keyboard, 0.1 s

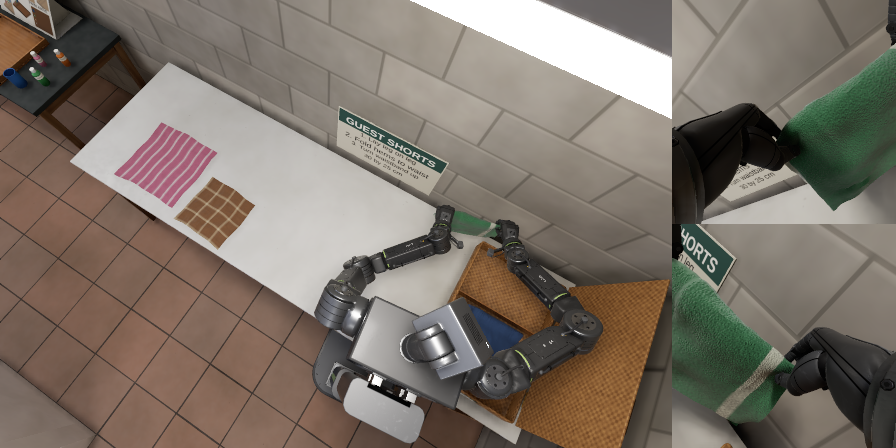R 651 1306 469, 1 90 43, 17 -43 89, 0, tips 10 34 103, 14 50 105, 6 37 53, -9 36 47, -18 35 43. L 461 1304 518, 21 90 38, -28 43 -86, 0, tips 20 -33 103, 13 -50 105, 5 -37 53, -8 -36 47, -18 -35 43. Base. Camera 1583, 3 94 34, 100 -3 0

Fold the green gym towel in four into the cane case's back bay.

B -1 -5 -2.8
